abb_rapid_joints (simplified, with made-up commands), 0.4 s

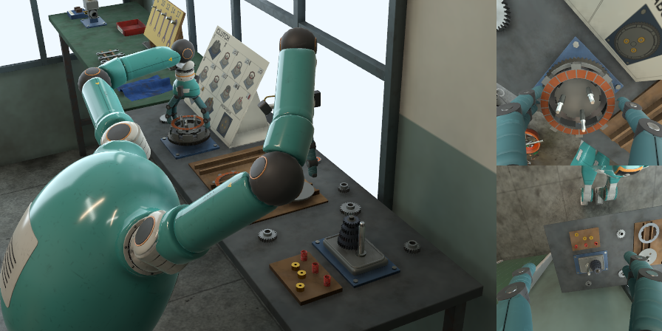R joints 168 73 -87 94 134 -115 -26, 397 -187 361, 0 0 -100, 0 100 0, 126, tips 0 -75 146, 12 74 147, -12 74 147. L joints 137 126 -104 88 -79 95 -55, 358 632 82, 0 -3 -100, 72 -70 2, 112, tips 0 65 146, 12 -59 149, -12 -67 146. Torso joints 329. Base. Camera -108 -1412 1070, 27 83 -49, 94 -33 -4
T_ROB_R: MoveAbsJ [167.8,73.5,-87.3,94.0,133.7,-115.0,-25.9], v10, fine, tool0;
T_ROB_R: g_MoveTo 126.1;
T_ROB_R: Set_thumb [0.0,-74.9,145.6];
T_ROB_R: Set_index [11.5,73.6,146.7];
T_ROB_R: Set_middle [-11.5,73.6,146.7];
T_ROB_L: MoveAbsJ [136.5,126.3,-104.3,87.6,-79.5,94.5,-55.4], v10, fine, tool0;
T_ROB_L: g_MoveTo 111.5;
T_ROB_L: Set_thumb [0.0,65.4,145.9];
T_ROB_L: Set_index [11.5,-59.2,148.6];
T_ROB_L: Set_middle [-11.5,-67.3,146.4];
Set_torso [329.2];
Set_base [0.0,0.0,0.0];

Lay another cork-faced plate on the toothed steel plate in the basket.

T_ROB_L: MoveAbsJ [136.5,126.4,-104.3,87.7,-79.5,94.4,-55.4], v10, fine, tool0;
T_ROB_L: g_MoveTo 113.9;
T_ROB_L: Set_thumb [0.0,67.4,145.8];
T_ROB_L: Set_index [11.5,-61.1,148.6];
T_ROB_L: Set_middle [-11.5,-68.8,146.4];
Set_base [-0.1,0.1,0.0];
